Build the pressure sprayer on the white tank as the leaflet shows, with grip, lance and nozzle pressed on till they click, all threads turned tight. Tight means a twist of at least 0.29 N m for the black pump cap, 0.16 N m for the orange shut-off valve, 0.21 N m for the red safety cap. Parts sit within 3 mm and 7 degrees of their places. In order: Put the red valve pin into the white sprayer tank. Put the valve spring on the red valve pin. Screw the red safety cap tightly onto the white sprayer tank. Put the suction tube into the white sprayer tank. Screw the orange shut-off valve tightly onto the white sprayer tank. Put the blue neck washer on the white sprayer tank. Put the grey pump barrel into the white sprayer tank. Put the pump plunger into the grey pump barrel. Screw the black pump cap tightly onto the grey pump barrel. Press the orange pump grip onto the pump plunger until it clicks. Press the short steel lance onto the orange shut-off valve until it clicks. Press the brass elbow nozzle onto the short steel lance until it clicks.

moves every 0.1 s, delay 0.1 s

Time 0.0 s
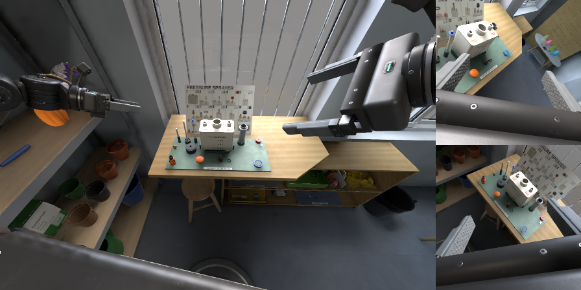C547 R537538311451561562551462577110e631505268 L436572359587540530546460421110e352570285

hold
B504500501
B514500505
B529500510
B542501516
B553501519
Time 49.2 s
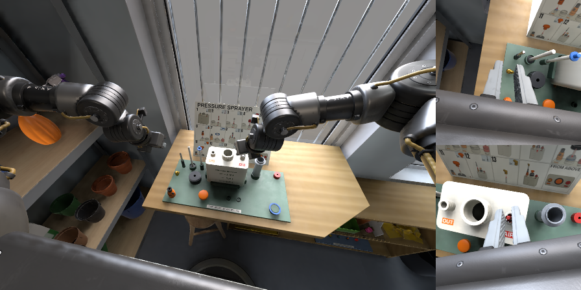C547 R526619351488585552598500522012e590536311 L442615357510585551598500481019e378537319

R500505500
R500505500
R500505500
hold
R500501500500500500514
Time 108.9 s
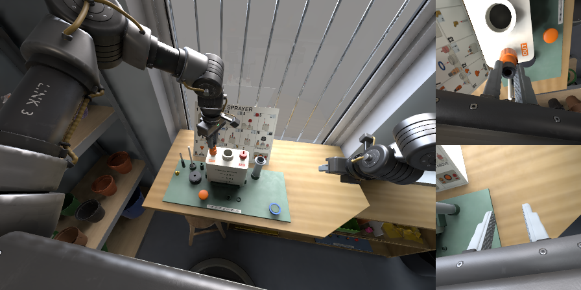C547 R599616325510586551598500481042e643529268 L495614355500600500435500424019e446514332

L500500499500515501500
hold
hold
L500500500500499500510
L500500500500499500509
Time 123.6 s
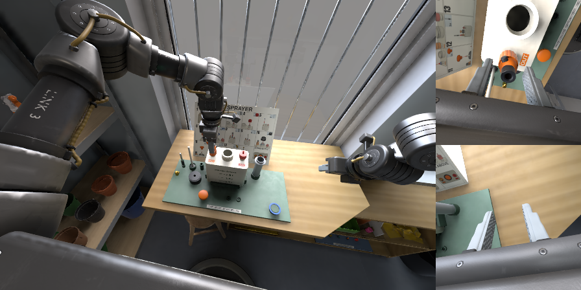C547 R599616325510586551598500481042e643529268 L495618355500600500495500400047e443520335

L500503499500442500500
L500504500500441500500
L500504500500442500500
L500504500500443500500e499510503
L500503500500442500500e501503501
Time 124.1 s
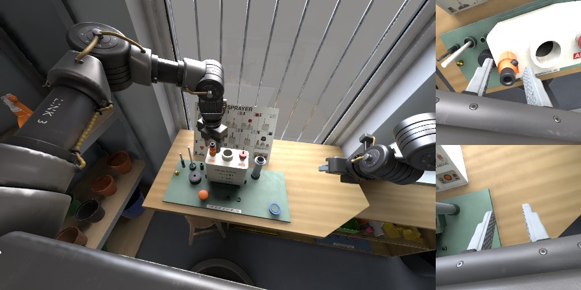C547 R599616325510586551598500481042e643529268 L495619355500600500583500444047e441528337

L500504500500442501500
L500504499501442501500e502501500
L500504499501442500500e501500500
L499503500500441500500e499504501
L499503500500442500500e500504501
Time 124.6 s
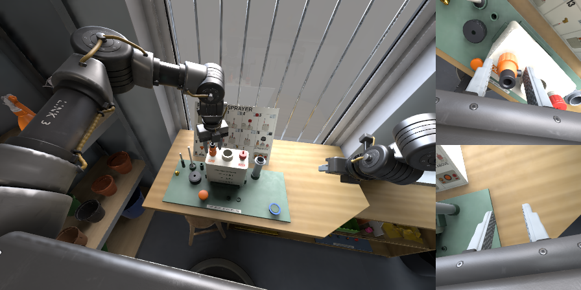C547 R599616325510586551598500481042e643530268 L495622355500600500591500542047e441530338

L500504500500442500500e500505501
L500504500500442500500e501500500
L500504500500446500500e500501500
L500502500501455500500e500501500
L500502499500470500500
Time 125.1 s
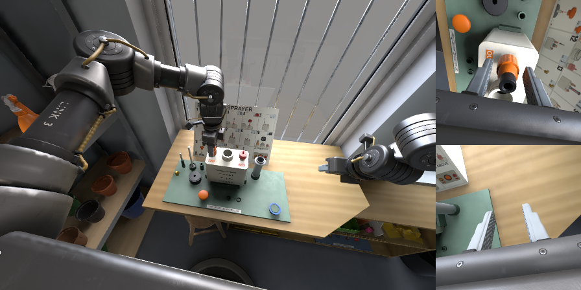C547 R599616325510586551598500481042e643529268 L495623355500600500516500599047e441531338

L499500500500485500500
L500500500500496500460
L500500500500500500460
L500500500500501500460
L500500500500500500460
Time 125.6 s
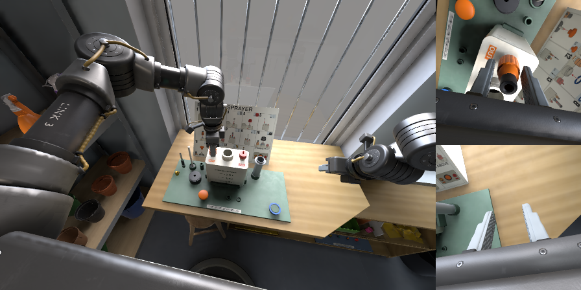C547 R599616325510586551598500481042e643529268 L495624355500600500497500600033e441532338

hold
hold
L500499500500506500500
L500500500500517500500
L500500500500530500500
L500500500500540500500
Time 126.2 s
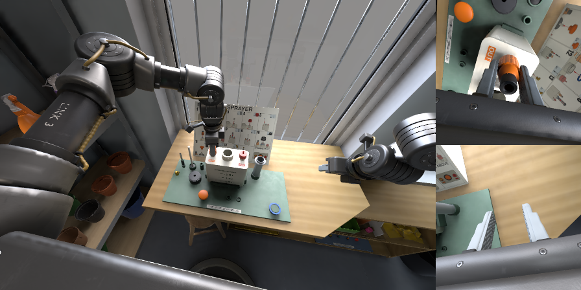C547 R599616325510586551598500481042e643529268 L495624355499600500507500600031e441532338

L500500500500546500500
L500500500500548500500
L500500500500549500500e505488497
L500500500500548500500
L500500500500548500500
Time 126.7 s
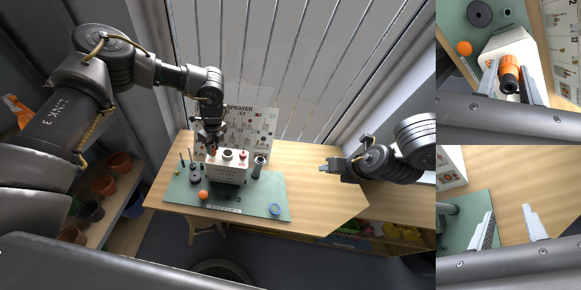C547 R599616325510586551598500481042e643529268 L495624355500600500575500567031e443528337

L500500500500548500500
L500500500499544500500e506489496
L500500500499537500500
L500500500500529500500
L500500500500523500500
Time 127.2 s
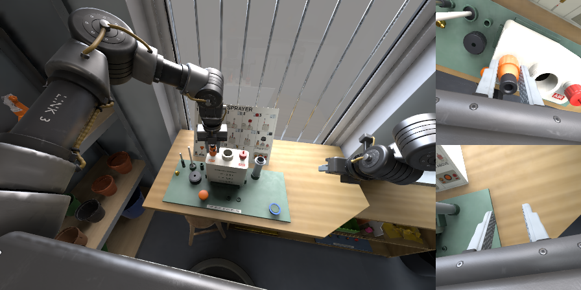C547 R599616326510586551598500481042e643530268 L495624355500600500600500495031e445523336

L500500500500519500500
L500500500500517500500
L501500500500517500500
L501500500500517500500e500503501
L501500500500518500500
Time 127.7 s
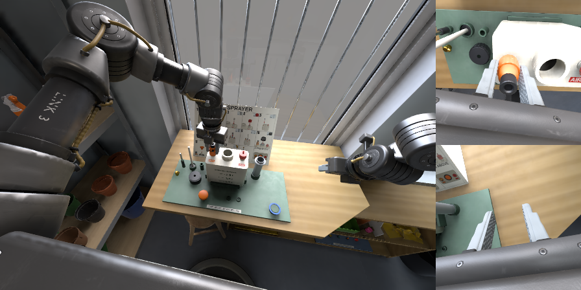C547 R599616326510586551598500481042e643530268 L495624355500600500592500461031e446521335

L500500500500518500500
L500500500500516500500
L500500500500511500500
L500500499500508500500
L500500499500507500500
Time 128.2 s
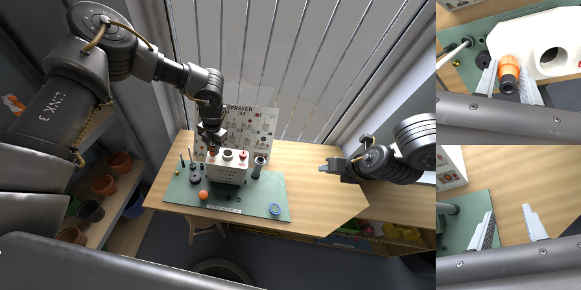C547 R599616325510586551598500481042e643530268 L495624355500600500579500439031e446521335

L500500500500507500500
L500500500500507500500
L500500500500505500500
hold
hold
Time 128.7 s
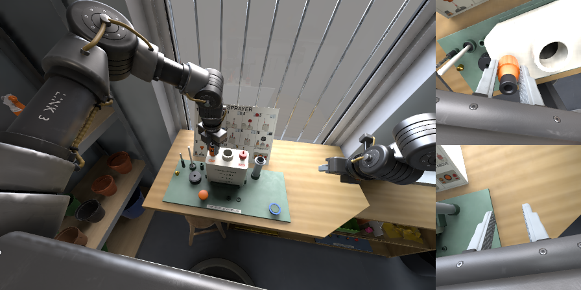C547 R599616325510586551598500481042e643530268 L495624355500600500573500432031e446521335

L500500500500501500512
hold
hold
hold
R498502499500499500522 L500498500
R489510494499496500500 L500487499
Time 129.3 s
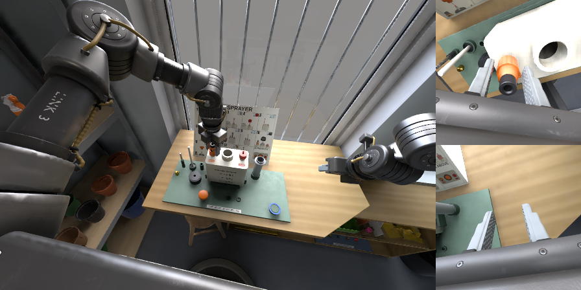C547 R599616325510586551598500481042e643530268 L495624355500600500573500431043e446521335

R478521488499492500500 L500474499
R468532483498487500500 L497463500
R463537479498485500500 L492462500501498499500
R460539478498484500500 L478472501505493496500
R459540477498484500500 L462486501509489493500
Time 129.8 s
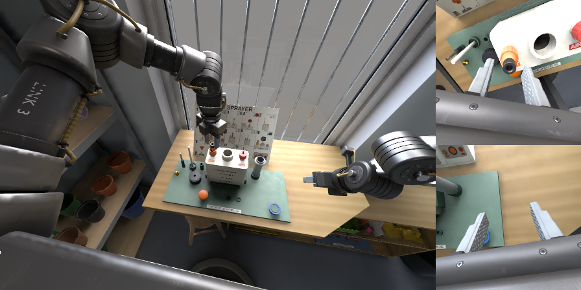C547 R588628320502587550600500497064e640538275 L494611355500600501573500432043e443513332

R459539478497484499500e483536524 L451499502511486492500
R459539478497484499500e483540522 L448505502512485492500
R462539482498485500500e485543515 L450508502513485493500e439513490
R469541486498487501500e489546507 L451510501514485494500e441522489
R478537497499492501500 L452508502514485495500e443522488
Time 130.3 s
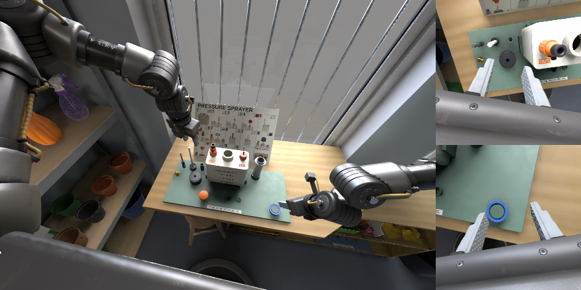C547 R568648309490589544597499524064e633558287 L472610356511597521587501451043e413512328

R488534506 L451510501513486495500e445528487
R494528511500499500500 L454509501512487495500e450528485
R496520511 L460508501510488495500e459522483
R498511506 L471506501508491497500
L480504501506494498500
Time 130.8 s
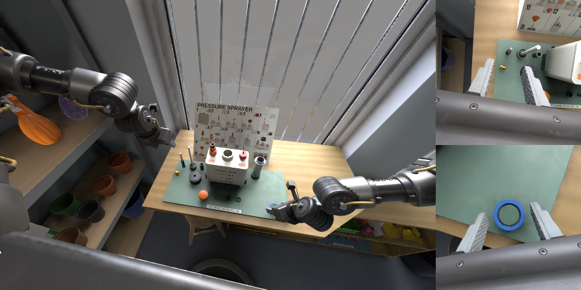C547 R560664311486589542595499532064e630573287 L448614357512589545596501473043e386525321

L490501500
L497500500501499500500
hold
hold
hold
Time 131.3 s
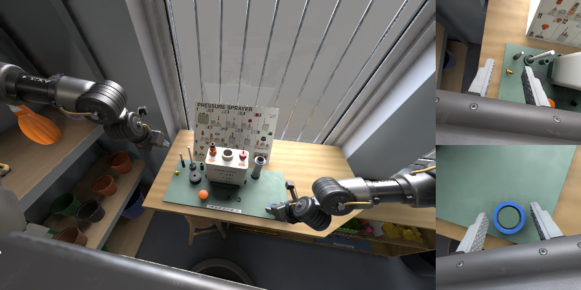C547 R560665311486589543595500532064e630574286 L443615358511586550598500479043e381527319

R500500500500500500479
hold
hold
hold
hold
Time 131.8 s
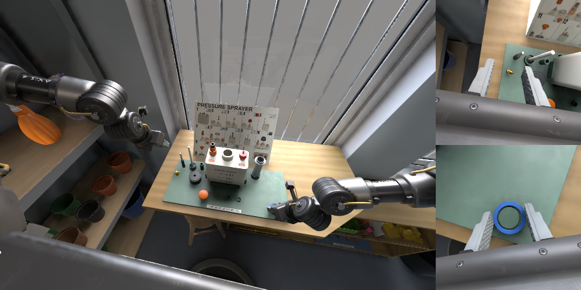C547 R560665311486589543595500532048e630574286 L443615358511586550598500479043e381527319

hold
R500492500
R499479501
R493467504500499500500
R483461510500498500500
R473459515500497500500
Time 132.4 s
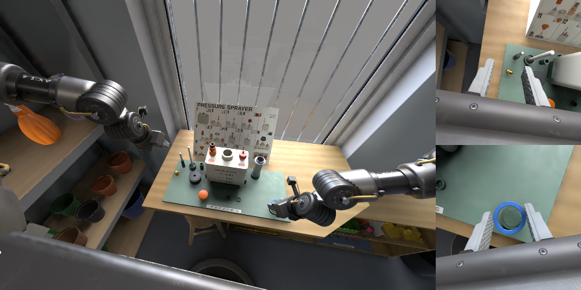C547 R558656312485589543594500533048e628568289 L443615358511586550598500479043e381527319

R468460518499496499500
R466461519499496499500e458454528
R466461519500496500500e462457522
R466461518500496500500e466459515
R466462517500495500500e470462510
